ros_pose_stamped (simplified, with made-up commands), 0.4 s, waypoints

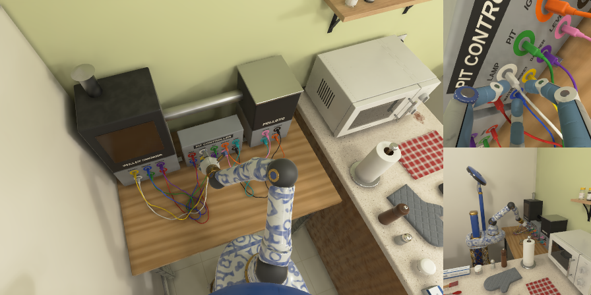R 626 69 133, 76 1 -64, -64 0 -76, 24, tips 0 -20 147, 18 10 146, -17 10 147. Base. Camera 9 180 1335, 47 -15 -87, -32 -95 -1
pose: {position: {x: 0.6262, y: 0.0692, z: 0.1326}, orientation: {x: -0.642, y: 0.641, z: -0.294, w: 0.302}}
gripper: {position: 0.0240}
thumb: {thumb_x: 0.0000, thumb_y: -0.0201, thumb_z: 0.1466}
index: {index_x: 0.0175, index_y: 0.0102, index_z: 0.1463}
middle: {middle_x: -0.0169, middle_y: 0.0098, middle_z: 0.1466}
base: {forward: 0.0000, left: 0.0000, turn_left: 0.000}

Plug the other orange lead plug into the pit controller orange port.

pose: {position: {x: 0.6325, y: 0.0692, z: 0.1286}, orientation: {x: -0.642, y: 0.642, z: -0.292, w: 0.301}}
gripper: {position: 0.0238}
thumb: {thumb_x: 0.0000, thumb_y: -0.0202, thumb_z: 0.1466}
index: {index_x: 0.0176, index_y: 0.0104, index_z: 0.1462}
middle: {middle_x: -0.0169, middle_y: 0.0101, middle_z: 0.1465}
